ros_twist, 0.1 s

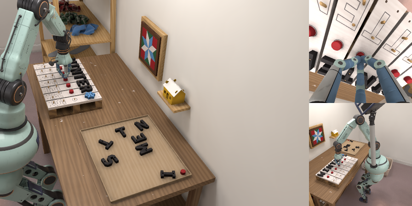R 286 332 109, 0 0 -100, 2 100 0, 0, tips 0 -7 147, 5 3 147, -6 3 147. Base. Camera -41 -1250 1077, 42 70 -58, 88 -46 9

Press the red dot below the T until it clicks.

twist: {linear: {x: 0.004, y: -0.001, z: -0.044}, angular: {x: 0.00, y: 0.00, z: 0.00}}
gripper: {position: 0.000}
thumb: {thumb_x: 0.000, thumb_y: -0.030, thumb_z: 0.010}
index: {index_x: 0.030, index_y: 0.020, index_z: 0.020}
middle: {middle_x: -0.030, middle_y: 0.010, middle_z: 0.020}
cmd_vel: {linear: {x: 0.000, y: 0.000}, angular: {z: 0.00}}
